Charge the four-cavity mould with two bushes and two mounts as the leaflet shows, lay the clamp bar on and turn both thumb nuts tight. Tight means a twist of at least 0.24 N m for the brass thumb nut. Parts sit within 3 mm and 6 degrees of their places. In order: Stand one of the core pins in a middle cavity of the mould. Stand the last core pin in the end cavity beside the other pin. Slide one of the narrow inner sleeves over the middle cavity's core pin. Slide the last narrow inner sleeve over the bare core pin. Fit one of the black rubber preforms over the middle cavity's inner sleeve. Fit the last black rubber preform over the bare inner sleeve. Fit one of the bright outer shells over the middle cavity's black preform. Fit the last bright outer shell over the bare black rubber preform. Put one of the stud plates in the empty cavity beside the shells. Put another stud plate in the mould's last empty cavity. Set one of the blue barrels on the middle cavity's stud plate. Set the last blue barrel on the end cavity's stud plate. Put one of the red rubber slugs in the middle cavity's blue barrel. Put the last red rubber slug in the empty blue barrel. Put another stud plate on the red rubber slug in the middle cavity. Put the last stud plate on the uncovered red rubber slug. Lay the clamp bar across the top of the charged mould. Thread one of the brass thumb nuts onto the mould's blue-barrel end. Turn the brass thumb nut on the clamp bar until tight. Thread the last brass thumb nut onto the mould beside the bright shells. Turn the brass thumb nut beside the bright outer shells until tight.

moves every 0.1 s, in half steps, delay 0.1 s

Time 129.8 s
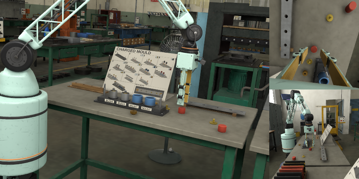C513 R568603646499600500456499410061e482439632

hold
hold
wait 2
R500514500
R500528500
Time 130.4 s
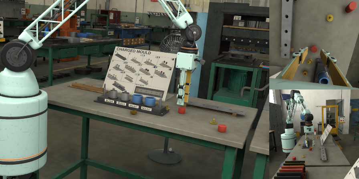C513 R568603647500600500456500410061e482439632

R502534500
R502528500
R500520500
R500512500
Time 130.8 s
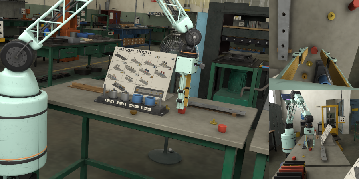C513 R568609647499600500456500410061e485442633

R500504500
hold
hold
R500500500500500500465
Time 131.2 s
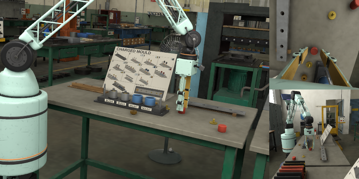C513 R568610647500600500456500410061e485443633

hold
hold
hold
hold
hold
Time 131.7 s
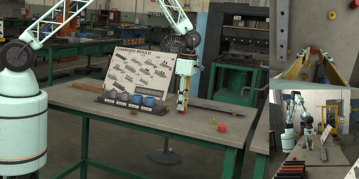C513 R568610647500600500456500410035e485443633

hold
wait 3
R500492500
R498482500
R492466503
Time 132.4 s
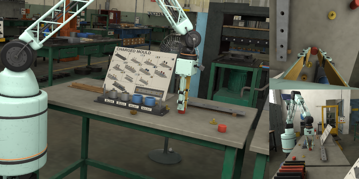C513 R568610647500600500456500410034e485442633

R481454510
R459444524
R438442534
R422448536
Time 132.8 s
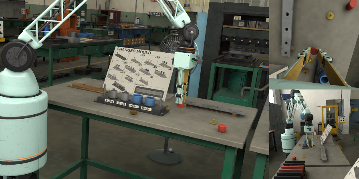C513 R563601649500600500456500410034e478436633

R412458531
R405468522
R400474512
R397480503
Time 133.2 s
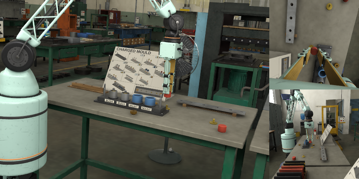C513 R545592656502600500456500410034e462424636

R398484495
R398488493
R402492492
R418500494
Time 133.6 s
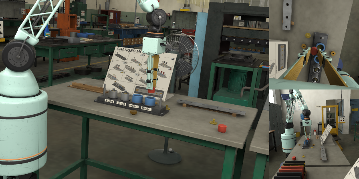C513 R524588655502600500456501410034e447415635

R436510493
R464518496
R484520498
R498514500
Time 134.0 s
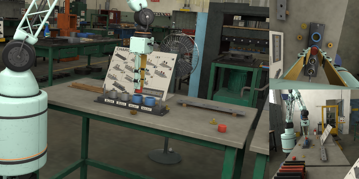C513 R510589654501600500456500410034e440411634

hold
hold
hold
hold
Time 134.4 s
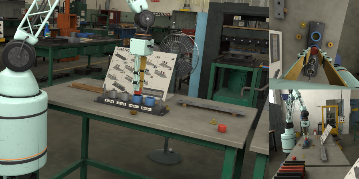C513 R510591654499600500456500410034e442412634

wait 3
R500504500
R502506502
R502510502
R500510500
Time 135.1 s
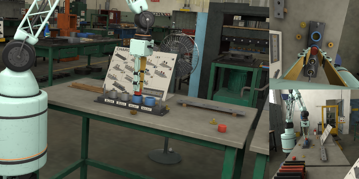C513 R510592655499600500456500410034e443412635

R500510500
R500510500
R498510500
R498510500
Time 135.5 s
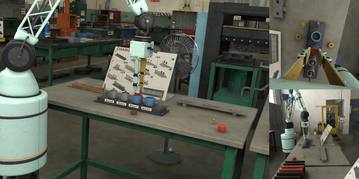C513 R510594655500600500456500410034e444413635

R500510500
R500510500
R500510500
R500510500
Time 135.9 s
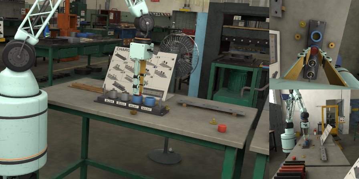C513 R510596654499600500456500410034e446414636

R500510500
R500506500
R500502500
hold
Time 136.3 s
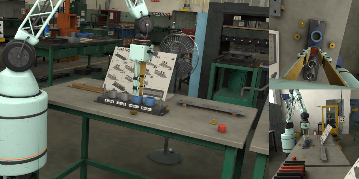C513 R510598655500600500456500410034e448415636

hold
R500500500500500500514
R500500500500500500512
hold
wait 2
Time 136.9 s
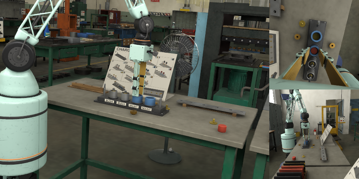C513 R510598654500600500456500410047e448415636

hold
R500494500
R500482500
R509468495
R523460488
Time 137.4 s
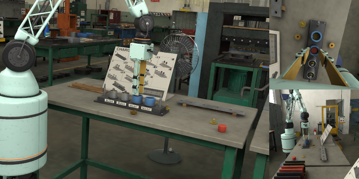C513 R510596654500600500456500410047e446414636

R549466477
R576482466
R595498458500500500503
R601506452
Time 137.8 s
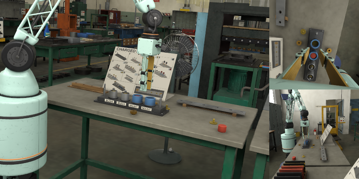C513 R522590649499600500456500410047e447414632

R602506450498500498504
R600508446
R597510442
R593512439
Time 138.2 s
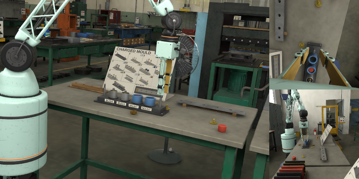C513 R543591638498600501456500410051e460421627

R591512437498500496503
R591512433
R588510431
R586510428
